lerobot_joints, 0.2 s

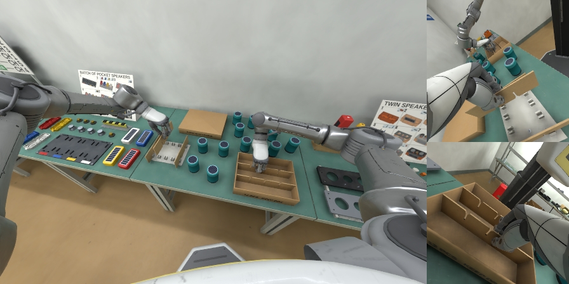R joints 49 56 -59 101 108 -101 -110, 477 -286 48, -9 0 -100, -96 28 8, 1, tips 17 42 134, 26 60 136, 8 58 135, -11 47 60. L joints 88 44 -125 59 -5 65 61, 676 168 141, -2 -8 -100, 35 93 -8, 0, tips 17 -42 134, 26 -56 136, 7 -56 135, -11 -45 62. Torso joints 740. Base. Camera 135 -11 657, 66 -9 -74, -14 -99 0
{"right_j1.pos": 48.8, "right_j2.pos": 55.8, "right_j3.pos": -59.4, "right_j4.pos": 100.9, "right_j5.pos": 108.4, "right_j6.pos": -100.5, "right_j7.pos": -109.9, "right_grip.pos": 1, "right_thumb_x.pos": 17.2, "right_thumb_y.pos": 42.4, "right_thumb_z.pos": 134.2, "right_index_x.pos": 25.6, "right_index_y.pos": 59.9, "right_index_z.pos": 135.6, "right_middle_x.pos": 7.5, "right_middle_y.pos": 58.5, "right_middle_z.pos": 135.5, "right_ring_x.pos": -11.0, "right_ring_y.pos": 46.7, "right_ring_z.pos": 60.3, "left_j1.pos": 88.3, "left_j2.pos": 44.3, "left_j3.pos": -124.6, "left_j4.pos": 59.4, "left_j5.pos": -5.2, "left_j6.pos": 64.8, "left_j7.pos": 60.7, "left_grip.pos": 0, "left_thumb_x.pos": 17.1, "left_thumb_y.pos": -41.9, "left_thumb_z.pos": 133.9, "left_index_x.pos": 26.3, "left_index_y.pos": -55.7, "left_index_z.pos": 135.8, "left_middle_x.pos": 7.5, "left_middle_y.pos": -56.4, "left_middle_z.pos": 134.8, "left_ring_x.pos": -10.8, "left_ring_y.pos": -44.7, "left_ring_z.pos": 62.5, "t1.pos": 740.0, "forward.pos": 0.0, "left.pos": 0.0, "turn_left.pos": 0.0}

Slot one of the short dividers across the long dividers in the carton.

{"right_j1.pos": 48.8, "right_j2.pos": 55.8, "right_j3.pos": -59.4, "right_j4.pos": 101.0, "right_j5.pos": 108.4, "right_j6.pos": -100.5, "right_j7.pos": -109.9, "right_grip.pos": 1, "right_thumb_x.pos": 17.4, "right_thumb_y.pos": 43.2, "right_thumb_z.pos": 133.9, "right_index_x.pos": 25.6, "right_index_y.pos": 60.8, "right_index_z.pos": 135.6, "right_middle_x.pos": 7.4, "right_middle_y.pos": 58.5, "right_middle_z.pos": 135.4, "right_ring_x.pos": -11.0, "right_ring_y.pos": 46.1, "right_ring_z.pos": 60.4, "left_j1.pos": 88.4, "left_j2.pos": 44.3, "left_j3.pos": -124.6, "left_j4.pos": 59.3, "left_j5.pos": -5.2, "left_j6.pos": 65.1, "left_j7.pos": 60.8, "left_grip.pos": 0, "left_thumb_x.pos": 19.0, "left_thumb_y.pos": -57.9, "left_thumb_z.pos": 127.7, "left_index_x.pos": 23.8, "left_index_y.pos": -47.7, "left_index_z.pos": 132.2, "left_middle_x.pos": 6.0, "left_middle_y.pos": -50.4, "left_middle_z.pos": 131.5, "left_ring_x.pos": -10.8, "left_ring_y.pos": -45.6, "left_ring_z.pos": 60.4, "t1.pos": 739.9, "forward.pos": 0.0, "left.pos": 0.0, "turn_left.pos": 0.0}
